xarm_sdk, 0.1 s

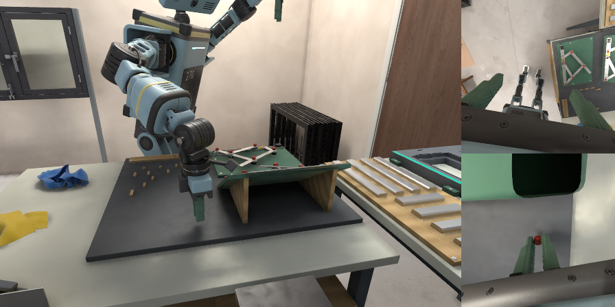R 363 -708 50, 0 0 -100, 54 -84 0, 13. L 483 16 556, 0 0 -100, 0 -100 0, 110. Base. Camera 571 -1240 445, -21 90 -38, 97 23 0
right.set_servo_cartesian([363.4, -708.0, 50.5, 179.8, 0.0, 32.6])
right.set_gripper_position(99)
left.set_servo_cartesian([483.2, 15.8, 556.1, 179.9, 0.0, 0.1])
left.set_gripper_position(850)
base.move(0.0, 0.0, 0.0)

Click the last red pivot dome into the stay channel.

right.set_servo_cartesian([345.3, -664.9, 58.2, 180.3, -0.1, 27.2])
right.set_gripper_position(0)
left.set_servo_cartesian([483.1, 16.1, 555.8, 179.9, 0.0, 0.1])
base.move(0.0, 0.2, 0.0)
